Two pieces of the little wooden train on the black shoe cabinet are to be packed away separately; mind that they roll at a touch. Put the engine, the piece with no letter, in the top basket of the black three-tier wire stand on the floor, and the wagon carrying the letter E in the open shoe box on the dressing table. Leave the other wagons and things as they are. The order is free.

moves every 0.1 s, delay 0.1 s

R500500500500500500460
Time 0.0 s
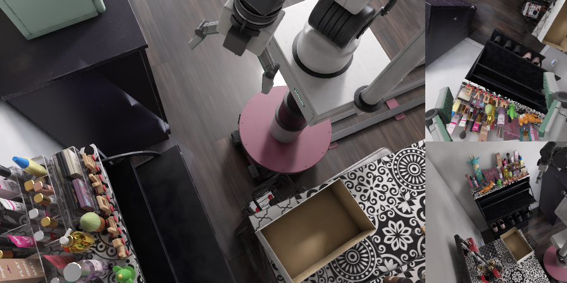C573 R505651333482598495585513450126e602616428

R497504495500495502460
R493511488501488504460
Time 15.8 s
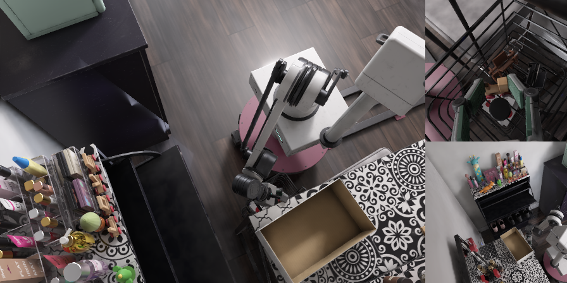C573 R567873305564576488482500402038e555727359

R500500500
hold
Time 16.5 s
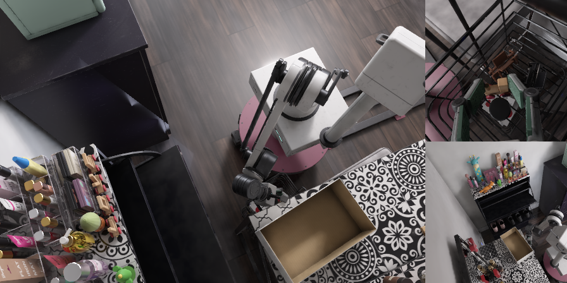C573 R567873305564576488482500402044e555727360

hold
hold
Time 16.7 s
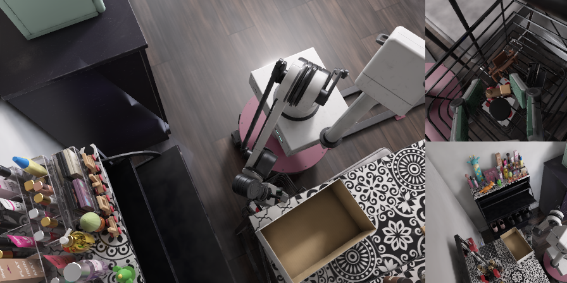C573 R567873305564576488482500402045e555727360

R500497500500500499500
R501492500500500498500
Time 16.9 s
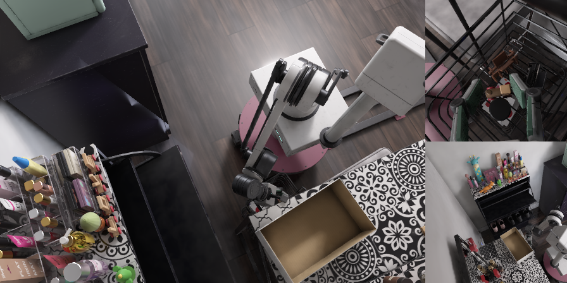C573 R567873305564576488482500402045e555727360

R500485501500500496500
R498478501499500495500
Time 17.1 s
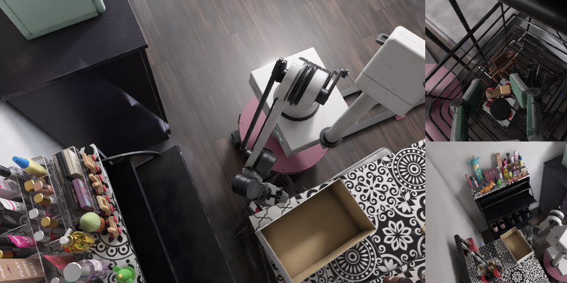C573 R567872305565575488482500402045e555726360

R495473501499500494500
R491469502499500494500
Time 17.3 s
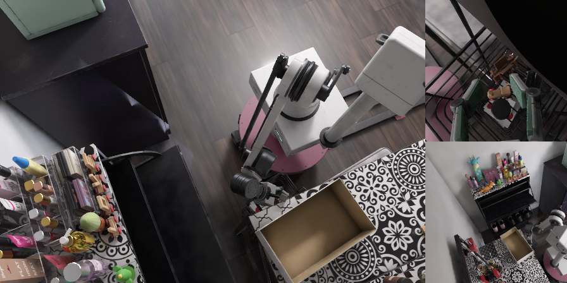C573 R567868305567573488482500402045e556725362

R486467503499501494500
R482466504499501494500
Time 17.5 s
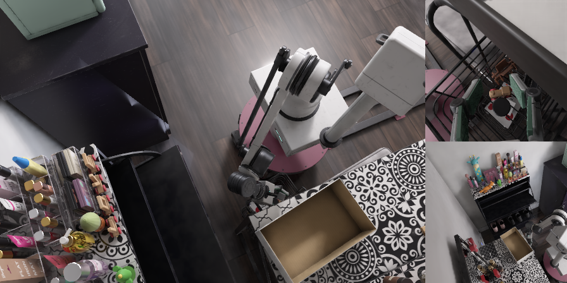C573 R566863305569571488482500402045e557723366

R478465506499502495500
R474464506499502496500
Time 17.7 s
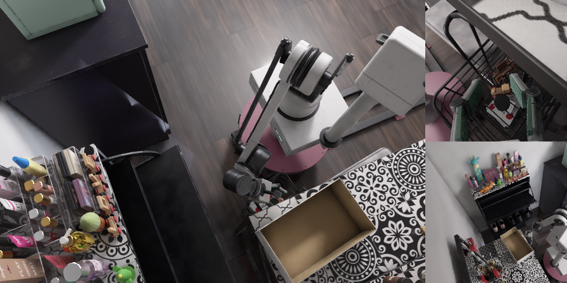C573 R562857306571569487481500402045e557721370

R470463508499502496500
R467464508499502497500
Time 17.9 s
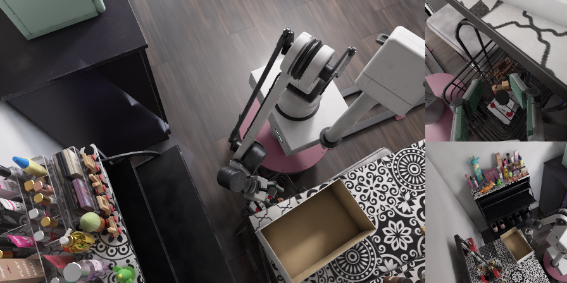C573 R558851307573567486480500402045e558719374

R468467508499502497500
R472472506499502498500
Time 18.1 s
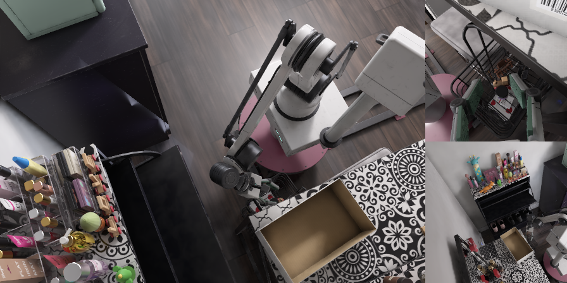C573 R553845309574566484479500402045e559718379

R480480504
R489489502
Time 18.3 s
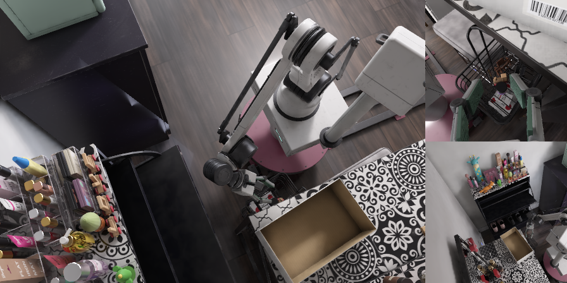C573 R548841310574565483478500402045e560717382

R496495501
hold
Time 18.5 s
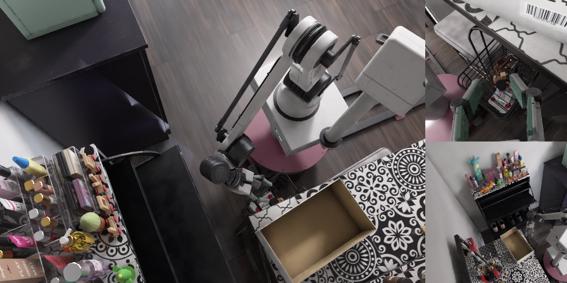C573 R546839310574565483478500403045e560716384

hold
hold
R496489501500506500496
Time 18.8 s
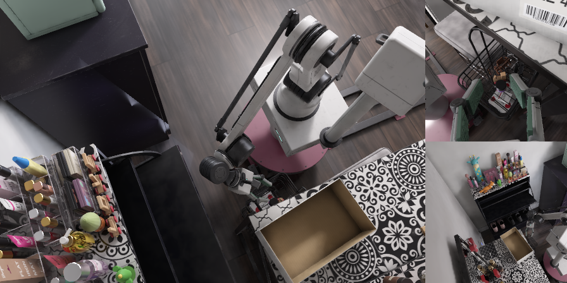C573 R546839310574565483478500403045e560716384

R492475501500513499500
R485458502500521499500
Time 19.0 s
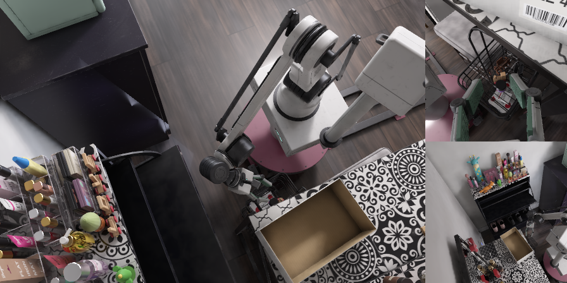C573 R546838310574565482477500403042e560716385

R479446503499528499500
R474438503499532499500
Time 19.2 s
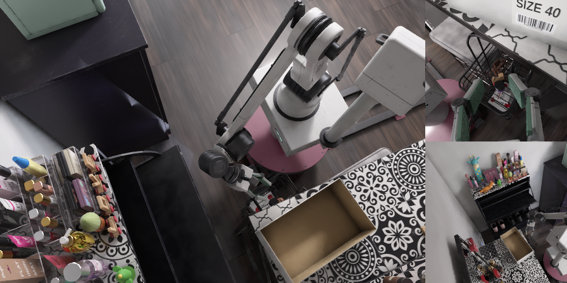C573 R544832310572564475467500406041e565714390

R470434505499535499500
R466433504499536499500
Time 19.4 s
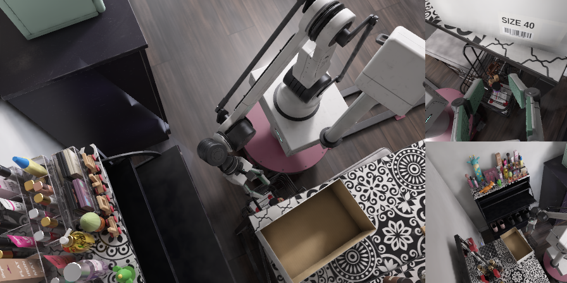C573 R540822311567564463451500413041e573711400

R463434505498536499500
R460435505498536499500
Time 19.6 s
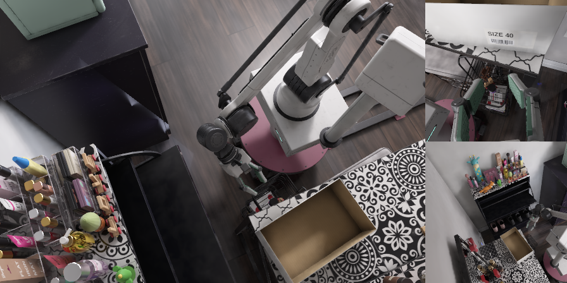C573 R534811311559564450435500424041e583710409

R458436505498536499500
R456436505498536499500
